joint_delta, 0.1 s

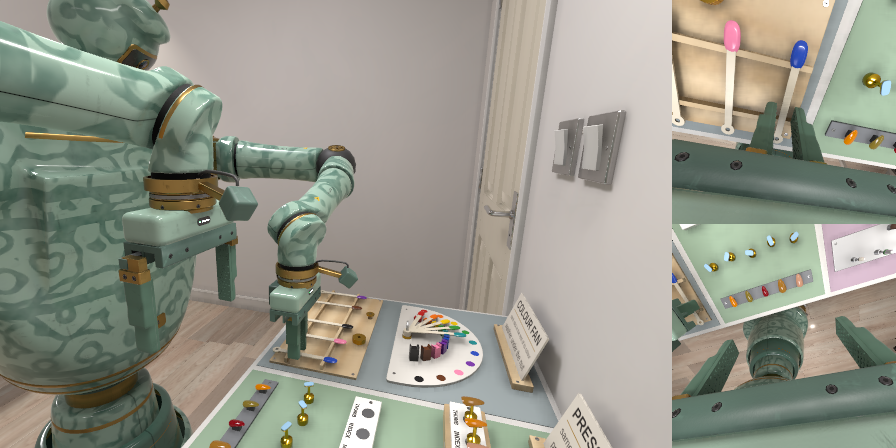R joints 123 40 -103 126 136 -98 113, 385 -141 180, 0 0 -100, 0 -100 0, 110. L joints 100 22 -107 110 110 -88 118, 417 57 24, -1 0 -100, 6 -100 0, 18. Torso joints 273. Base. Camera 653 -420 366, -32 92 -23, 94 34 2

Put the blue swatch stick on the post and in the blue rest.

L496500498499494503499500 B500500500
